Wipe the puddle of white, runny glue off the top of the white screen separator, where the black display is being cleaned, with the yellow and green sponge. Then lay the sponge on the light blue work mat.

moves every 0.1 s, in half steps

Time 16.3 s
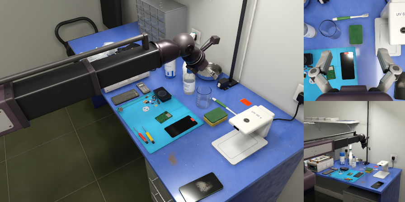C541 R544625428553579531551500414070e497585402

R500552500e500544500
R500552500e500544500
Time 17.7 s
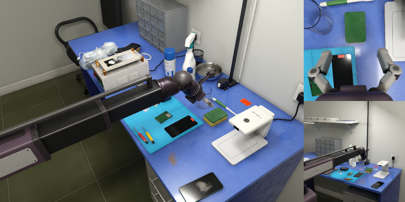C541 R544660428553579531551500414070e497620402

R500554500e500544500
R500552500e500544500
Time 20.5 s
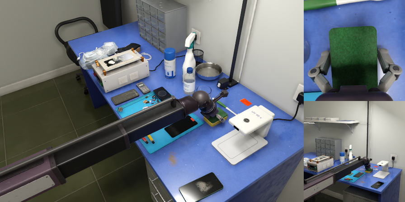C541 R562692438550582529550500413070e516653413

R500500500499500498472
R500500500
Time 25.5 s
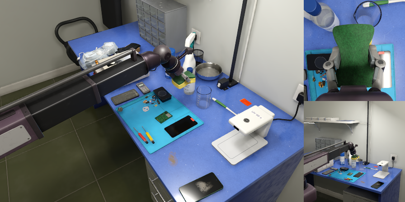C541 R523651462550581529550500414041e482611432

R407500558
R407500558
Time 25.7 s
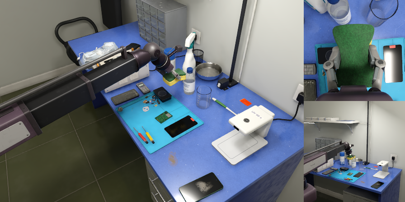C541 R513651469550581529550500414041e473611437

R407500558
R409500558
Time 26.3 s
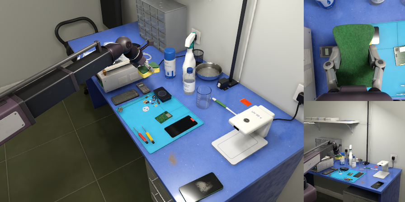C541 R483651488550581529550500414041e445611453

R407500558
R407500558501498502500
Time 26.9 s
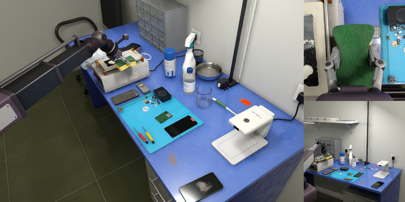C541 R453651507550582530551500414041e419611469

R407500558
R409500558
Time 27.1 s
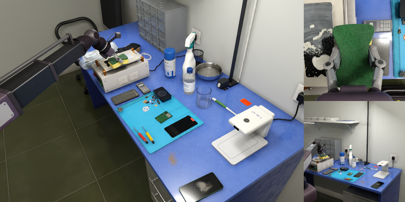C541 R443651513550582530551500414041e410611475

R414500554500498500500
R424500547
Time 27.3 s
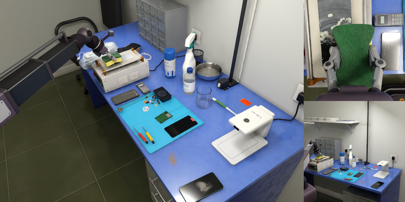C541 R434651519550581530552500414041e402611481

R440500537
R456500526
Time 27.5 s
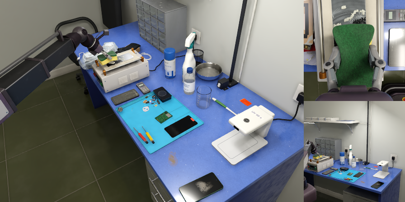C541 R429651522550581530552500414041e396611485

R477500513
hold
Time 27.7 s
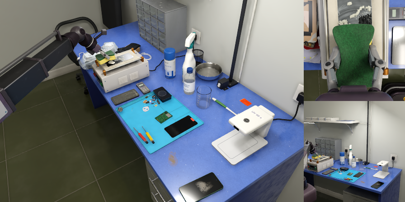C541 R426651524550581530552500414041e393611486

hold
hold
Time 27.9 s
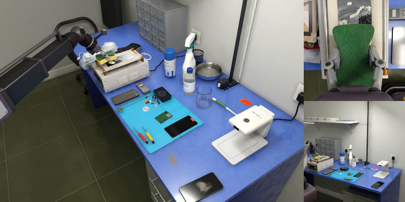C541 R426651524549582530552500414041e393611486

hold
R500510500e501510502
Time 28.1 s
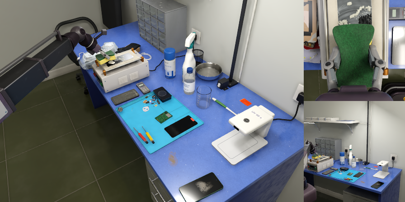C541 R426651524549582530552500414041e393611486

R500524500e501524502
R500534500e501534502
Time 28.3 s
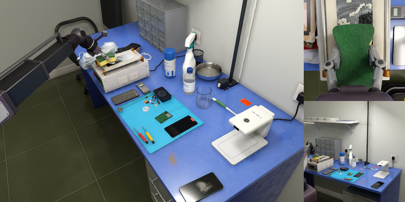C541 R426654524549582530552500414041e393613486

R500532500e501530502
R500518500e501518502
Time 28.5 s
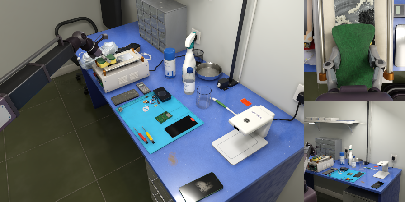C541 R426657524549581530552500415042e393617486

hold
hold
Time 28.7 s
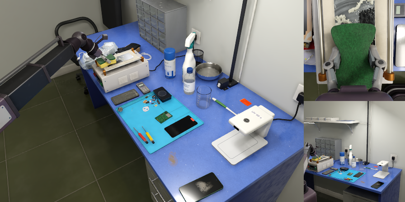C541 R426657524549581530552500415042e393618486

R501500497498500501500
R502500493
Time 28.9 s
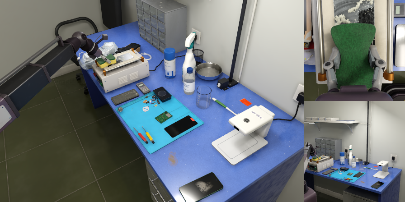C541 R426657523549582530552500415042e393618486

R503500491
R503500491
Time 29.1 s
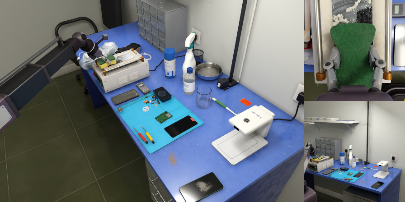C541 R426657522549582530552500415042e393618485

R499500496
R495500504
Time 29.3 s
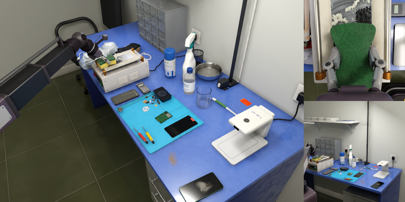C541 R426657522549582530552500415042e393618485

R490500509
R489500512
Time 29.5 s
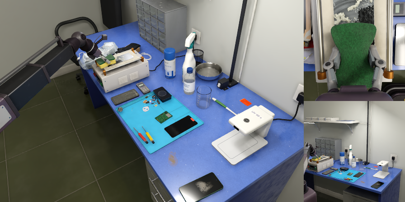C541 R425657523549582530552500414042e393618486

R490500509
R492500507
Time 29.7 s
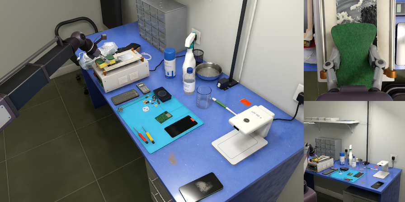C541 R424657524550582530552500414042e392618486

R492500500
R491500492
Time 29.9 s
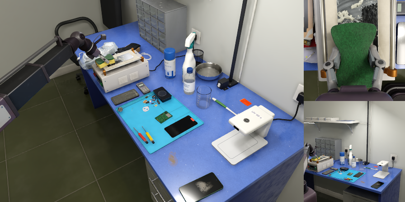C541 R423657524550582530552500414042e391618487

R490500487
R489500485
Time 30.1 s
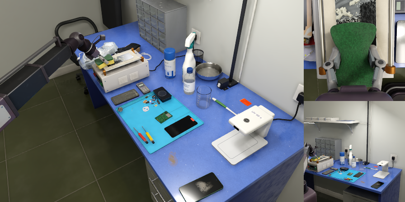C541 R423657523550582530552500414042e390618485

R485500486
R484500488
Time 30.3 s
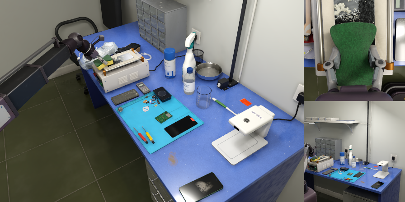C541 R421657521550582530552500414042e389618483

R484500490
R487500493
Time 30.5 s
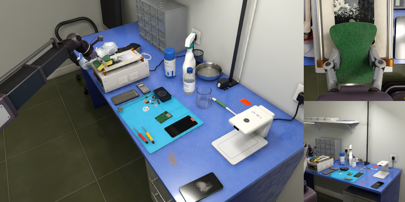C541 R420657520550582530552500415042e388618482

R491500497
R495500497
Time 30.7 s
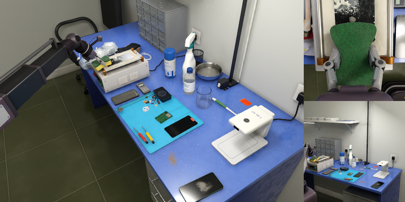C541 R419657520550582530552500415042e387618482

hold
hold
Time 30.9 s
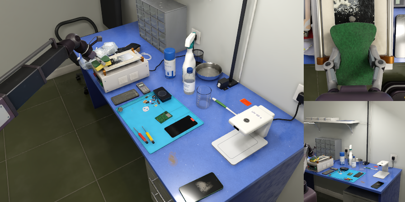C541 R419657520549582530552500415042e387618482

R500498500
R500490500e501488502
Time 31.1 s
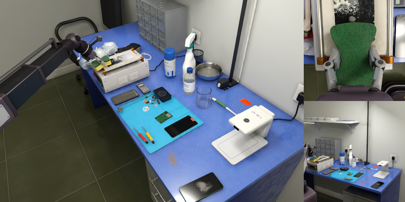C541 R419657520549582530552500415042e387617482

R500476500e501474502
R500464500e499464503
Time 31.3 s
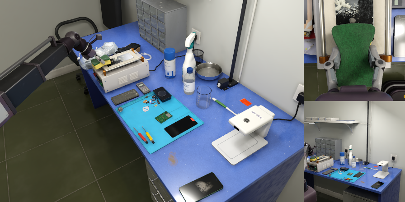C541 R419654520549582530552500415041e387615482

R500464500e499464503
R500476500e501476502
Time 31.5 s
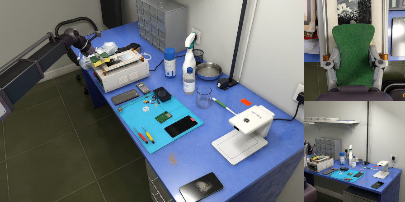C541 R419651520549582530552500414041e387611482

hold
hold
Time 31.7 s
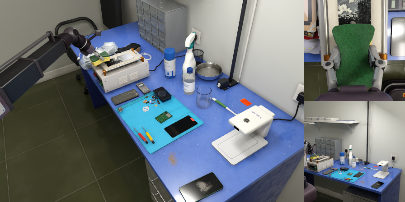C541 R419650520549582530552500415041e387610482

hold
hold
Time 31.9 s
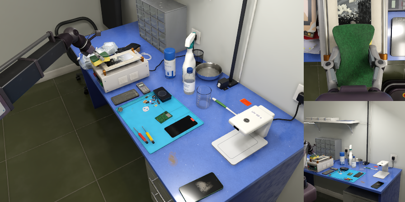C541 R419650520549582530552500415041e387610482

R510500486500502500500
R524500469
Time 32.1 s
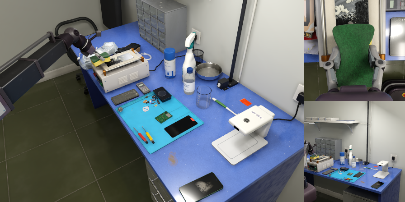C541 R420650518549582529551500414041e388610481

R536500449500502500500
R547500435500504500500
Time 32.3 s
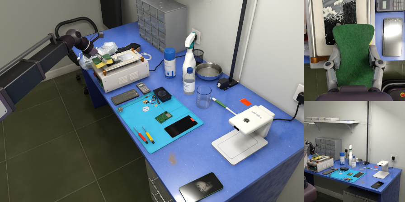C541 R425650511550582529550500414041e391610476

R557498426500506500500
R559498421
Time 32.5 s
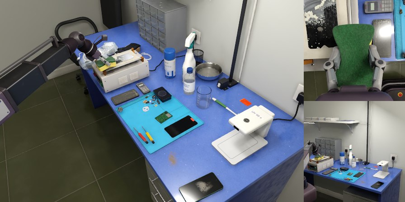C541 R431650503550582528549500413041e396610469

R560500416500504500500
R562500416499506498500
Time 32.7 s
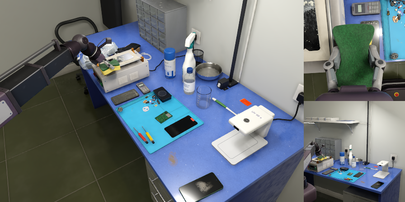C541 R438650494551582527547500412041e401610461

R562500418499506498500
R560500418500504500500
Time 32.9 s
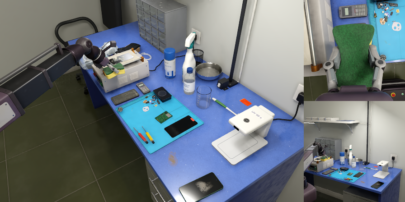C541 R444650485551582526546500411041e406610453

R560500416500504500500
R560498416500506500500
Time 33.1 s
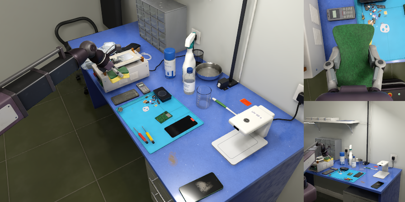C541 R451650476552582525544500410041e411610445

R560498418500506500500
R562500418499506498500
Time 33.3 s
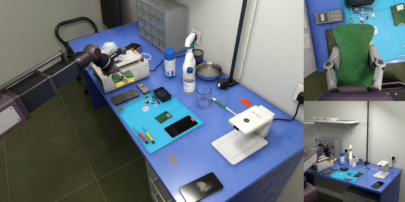C541 R457650467552582525542500409041e417610437

R562500418499506498500
R560500418
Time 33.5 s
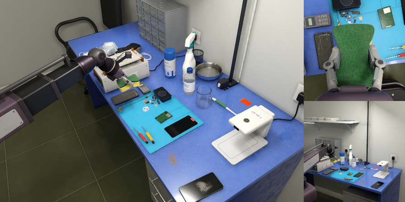C541 R464650458553581524541500409041e422610429

R556498424500504500500
R549498430500504500500
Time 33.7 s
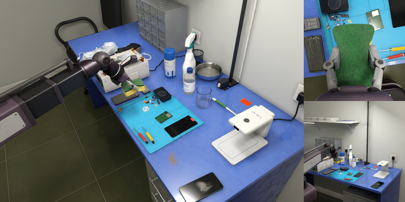C541 R470650450553581523540500408041e427610422

R540498446500504500500
R528498462
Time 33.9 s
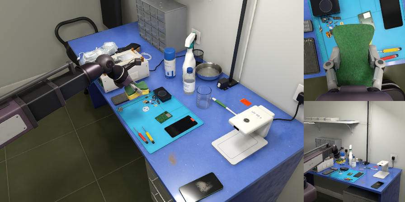C541 R474650444554581523538500408041e430610416

R515500481
hold
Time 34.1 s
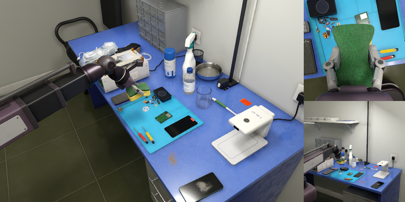C541 R475650442553581522538500408041e432610414

hold
R500500500
